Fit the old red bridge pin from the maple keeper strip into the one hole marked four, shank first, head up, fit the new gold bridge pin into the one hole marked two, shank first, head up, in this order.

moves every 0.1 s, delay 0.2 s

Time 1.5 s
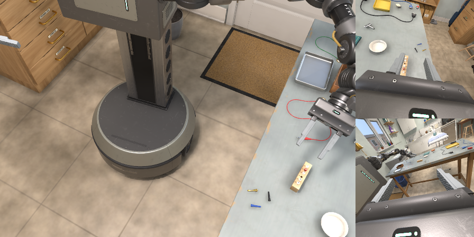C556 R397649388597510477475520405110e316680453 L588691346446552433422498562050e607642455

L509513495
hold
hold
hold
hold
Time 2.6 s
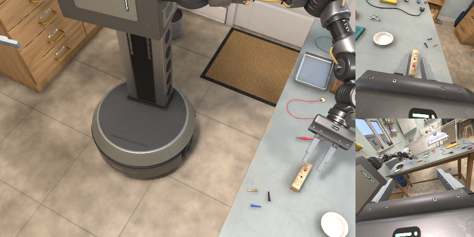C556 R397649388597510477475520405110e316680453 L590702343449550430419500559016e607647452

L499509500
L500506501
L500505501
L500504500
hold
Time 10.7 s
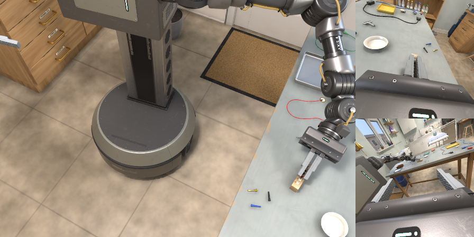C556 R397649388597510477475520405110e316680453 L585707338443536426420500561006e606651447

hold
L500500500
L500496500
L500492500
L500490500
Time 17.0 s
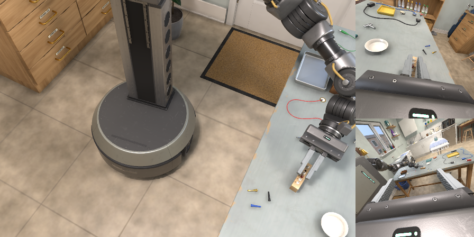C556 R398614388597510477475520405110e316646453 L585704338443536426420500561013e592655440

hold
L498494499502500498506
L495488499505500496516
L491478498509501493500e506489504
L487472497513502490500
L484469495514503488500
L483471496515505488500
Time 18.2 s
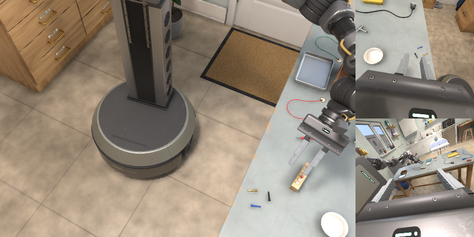C556 R398614388597510477475520405110e316645453 L574685335451570448428501569029e600631431

L481502497504516496500e499442469
L479509497502518497500
L481515497501519499500
L483518497500519501500
L484522498499519503500
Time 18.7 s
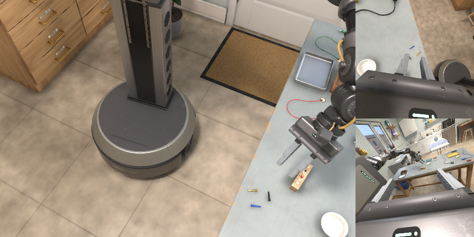C556 R398614388597510477475520405110e316645453 L565686334446577466447500585029e599607415

L486524498498519504500
L487525498498518505500
L488526498498518506500e477519467
L489527499498517507500e478529472
L491526500499515506500e479533477
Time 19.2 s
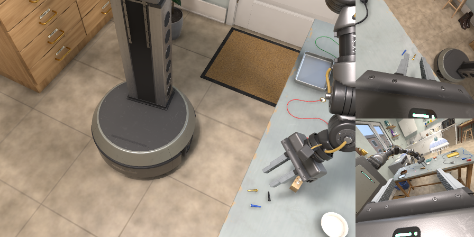C556 R398614388597510477475520405110e316645453 L557697332434573485477499597029e588606397

L494521500499511505500
L495513500499507503500
L498506501
hold
L501500500500500500500
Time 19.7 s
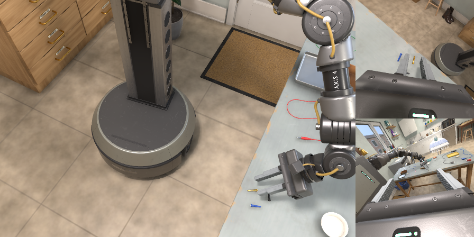C556 R398614388597510477475520405110e316645453 L553707332426567498497500600029e581618389

L500500500
hold
L500500500500500500489
L500505501500501500500
L500511501
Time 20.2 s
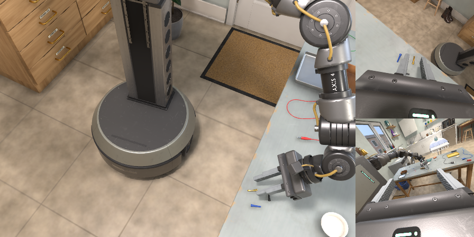C556 R398614388597510477475520405110e316645453 L553707332426567498497500600029e581618389

L500515500500502500500
L501514499
L500510500
L500507501
hold
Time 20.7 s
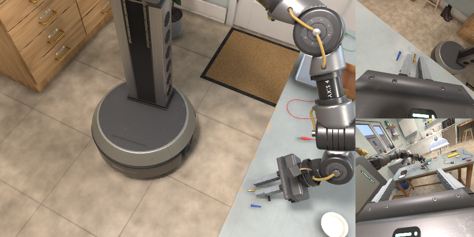C556 R398614388597510477475520405110e316645453 L554713332426567500500500600018e578624388

hold
L500501500
hold
hold
L500501500500500500482
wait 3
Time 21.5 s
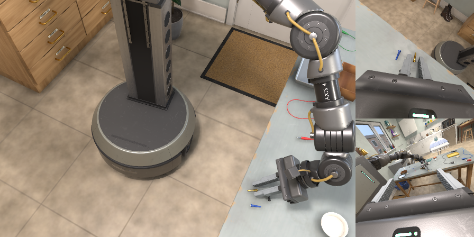C556 R397614388597510477475520405110e316645453 L554714332426567499499500600018e578625388

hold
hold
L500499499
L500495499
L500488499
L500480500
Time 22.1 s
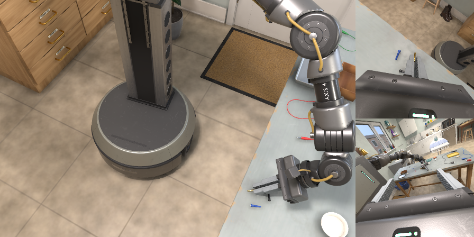C556 R398614388597510477475520405110e316645453 L554713332426567499499500600006e578624388

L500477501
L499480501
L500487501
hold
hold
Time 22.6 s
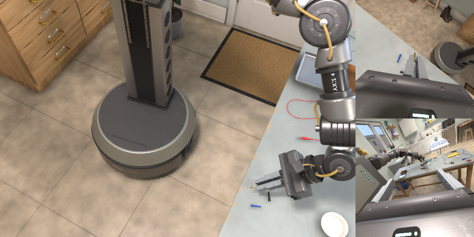C556 R397614388597510477475520405110e316645453 L554705332426567499499500600007e581616389

hold
hold
L502497501502499498500
L506495502505498495500
L512492503509496490500
L517490505513494486500e494479492
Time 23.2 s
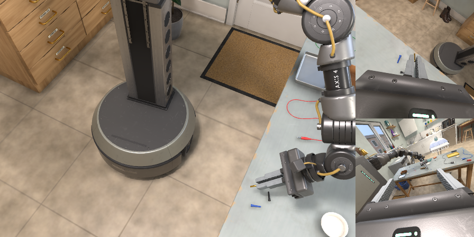C556 R398614388597510477475520405110e316645453 L554704332427568500498499600006e581614389

L521488507516491481500e492479491
L524487509518490478500e487482487
L525488509518489476500e484485485
L525489509518488475500e481490482
L525492509517487475500e480496481
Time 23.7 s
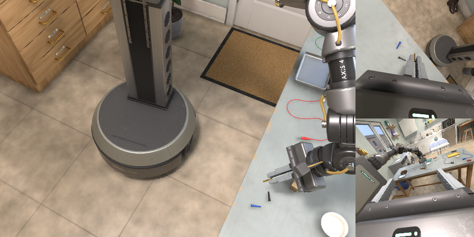C556 R398614388597510477475520405110e316645453 L564699335447585509482479596006e578605385

L525495509516487474500
L525498509514487474500
L525500509513487473500
L525503509512486473500
L524505508510486472500
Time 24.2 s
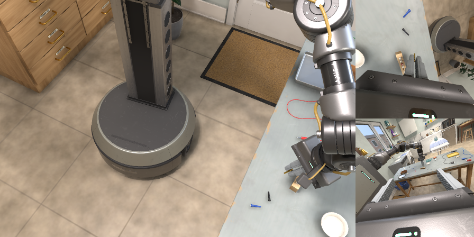C556 R398614388597510477475520405110e316645453 L576696339482596524450471582006e568603377

L522507507508487473500
L520508506506489476500
L516509505505492481500
L512510504503494487500
L506512503502497492500
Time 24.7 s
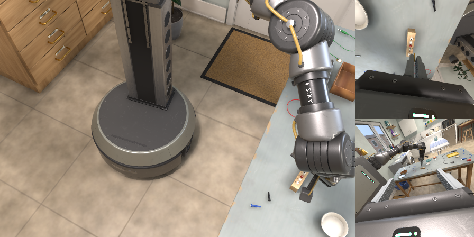C556 R397614388597510477475520405110e316645453 L587698343516592537425487565006e557609370

L503512501
L500508500
L500503500
hold
hold
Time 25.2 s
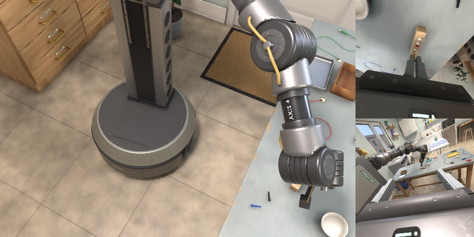C556 R398614388597510477475520405110e316645453 L589703343523589540421493562006e553615368

L500500500499500500509
L500501501498501501500
L500502501497502502500
L500503500
L500504500
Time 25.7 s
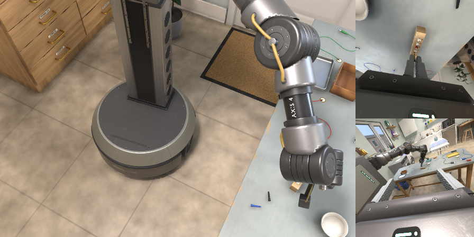C556 R397614388597510477475520405110e316645453 L589704344523590538422494563006e556612370

L500505500
L500506500
L500505500499500500500
L500504500498500500500
L501503501494500500500
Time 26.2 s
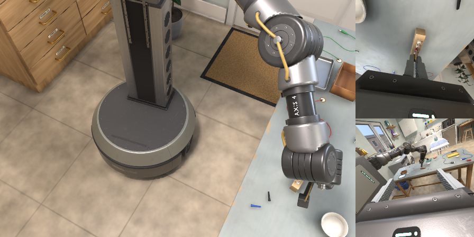C556 R397614388597510477475520405110e316645453 L589706344523590537423494563007e557614370

L501502501489500501500
L501500501485499506500e552483534
L500499500484499511500
L500498500484500513500
L499498499483500513500
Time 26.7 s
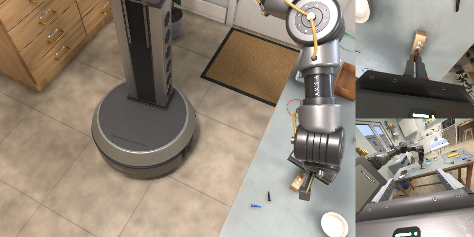C556 R397614388597510477475520405110e316645453 L590707344516597520422500563007e574608381

L499498500483500513500
L500499500484500513500
L500499500484500514500
L500499500484500514500
L500499501484500513500
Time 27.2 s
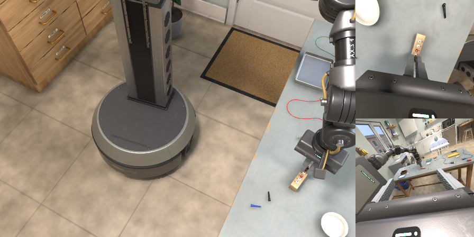C556 R397614388597510477475520405110e316645453 L589706343495600493423500563006e592607402

L500499501484500513500
L500499501484500513500
L501499501485500512500
L500500501487500510500
L500500501491500507500
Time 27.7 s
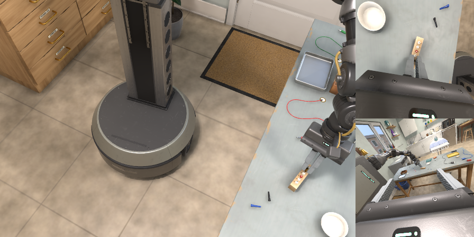C556 R398614388597510477475520405110e316645453 L589705343474591468422500563007e601608419

L500501500498500502500
L500502500503500498500
L499503499
L500504500502500498500
L500505500
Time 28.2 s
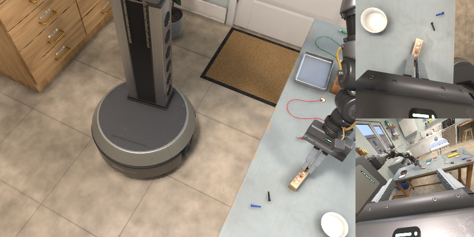C556 R398614388597510477475520405110e316645453 L589706343470588463422500563006e601608421

L500505500
L500506500
L500505501
L500505501
L500506501
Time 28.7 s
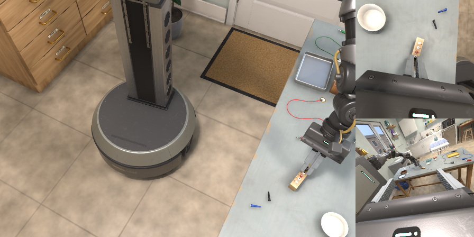C556 R398614388597510477475520405110e316645453 L589708343471589464422500563007e601609419

L500508501
L500500500
hold
hold
hold
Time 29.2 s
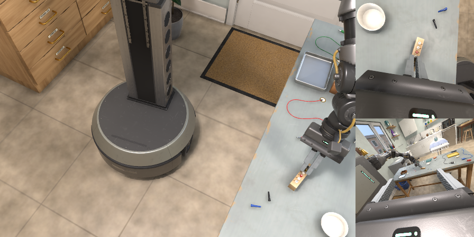C556 R397614388597510477475520405110e316645453 L589709343471589464422500563006e601609419

hold
hold
L500499500
L500498500
L500496500
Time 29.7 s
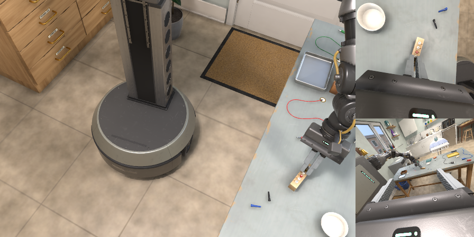C556 R397614388597510477475520405110e316645453 L589709343471589464422500563006e601609419

hold
L500497501
L500499501
hold
hold
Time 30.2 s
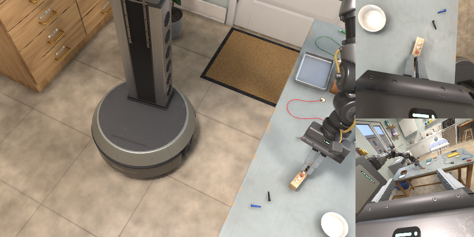C556 R398614388597510477475520405110e316645453 L589707343471589464422500563006e601608420

L500502500
L500504500500500500510
L500504500500500500507
hold
hold
hold
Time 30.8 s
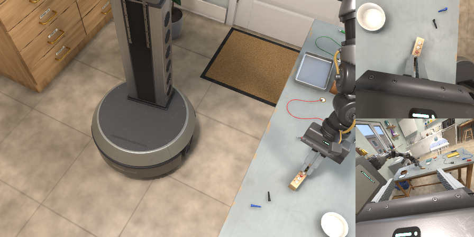C556 R398614388597510477475520405110e316645453 L589709343471589464422500563006e601609419

hold
hold
hold
L500499500
L500493501
L500484501500500500515
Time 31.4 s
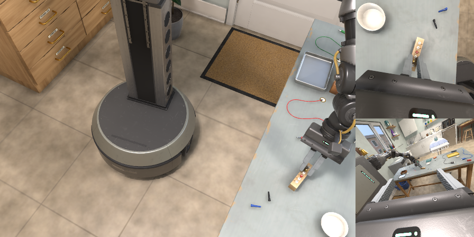C556 R398614388597510477475520405110e316645453 L589708343471589464422500563013e601609419

L503472504
L506462508500500500530
L509457511
L509457512501500500517
L507465509
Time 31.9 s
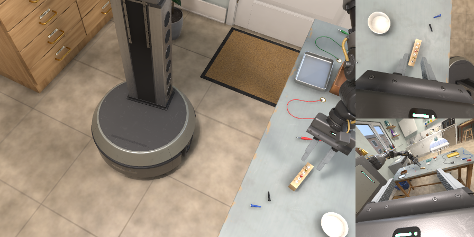C556 R398614388597510477475520405110e316645453 L591695346471589464422501563043e604607428

L505476506
L502488503
hold
hold
L500500500
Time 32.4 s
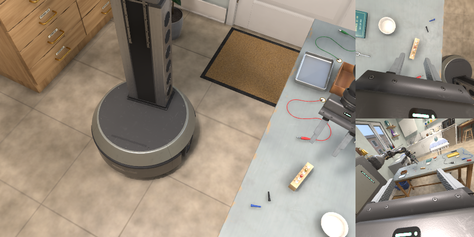C556 R398614388597510477475520405110e316645453 L594684349471589464422500563050e605606433

hold
hold
hold
hold
hold
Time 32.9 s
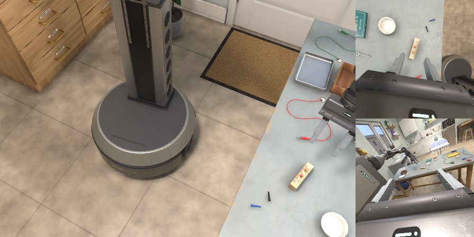C556 R398614388597510477475520405110e316645453 L594684349471589465422500563050e605606433

hold
hold
hold
hold
hold
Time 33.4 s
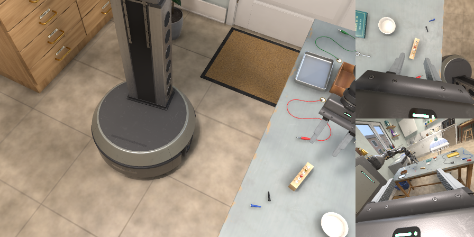C556 R398614388597510477475520405110e316645453 L594684349471589465422500563050e605606433

done
